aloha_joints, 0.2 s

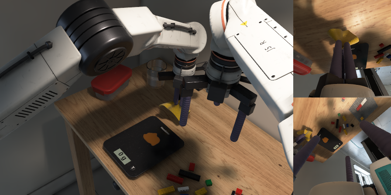R joints 131 12 64 81 101 101 -154, 592 25 282, 0 0 -100, 0 -100 0, 116. L joints 126 -14 -22 71 50 -72 2, 733 252 93, 1 0 -100, 0 -100 0, 9. Torso joints 606. Camera 161 -252 775, 48 57 -66, 78 -62 3
[2.196, -0.250, -0.384, 1.241, 0.871, -1.250, 0.041, 0.08, 2.292, 0.212, 1.120, 1.418, 1.757, 1.770, -2.689, 1.00, 0.606]

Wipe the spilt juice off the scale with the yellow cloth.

[2.319, -0.208, -0.282, 1.446, 0.731, -1.116, -0.001, 0.04, 2.293, 0.213, 1.120, 1.419, 1.757, 1.769, -2.688, 1.00, 0.606]
